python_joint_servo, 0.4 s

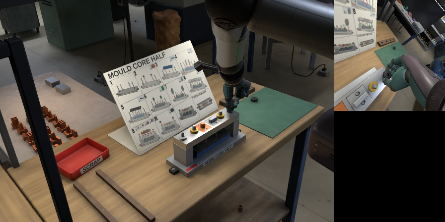R joints -49 72 -51 100 45 17 40, 565 3 127, -1 1 -100, 59 -80 -1, 18, tips 19 29 124, 24 65 125, 4 59 123, -10 43 56, -22 42 51. Torso joints 880. Base. Camera -211 664 702, 76 -41 -50, -50 -87 -6
arm.servo_j([-0.855, 1.253, -0.894, 1.750, 0.783, 0.294, 0.706])
arm.gripper.move(0.018)
arm.move_thumb(0.019, 0.029, 0.124)
arm.move_index(0.024, 0.065, 0.125)
arm.move_middle(0.004, 0.059, 0.123)
arm.move_ring(-0.010, 0.043, 0.056)
arm.move_little(-0.022, 0.042, 0.051)
torso.move(0.880)
base.move(0.000, 0.000, 0.000)

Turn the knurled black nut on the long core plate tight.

arm.servo_j([-0.857, 1.550, -1.195, 1.347, 0.765, 1.163, 1.640])
arm.gripper.move(0.003)
arm.move_thumb(0.023, 0.070, 0.103)
arm.move_index(0.020, 0.041, 0.115)
arm.move_middle(0.006, 0.046, 0.117)
arm.move_little(-0.021, 0.041, 0.051)
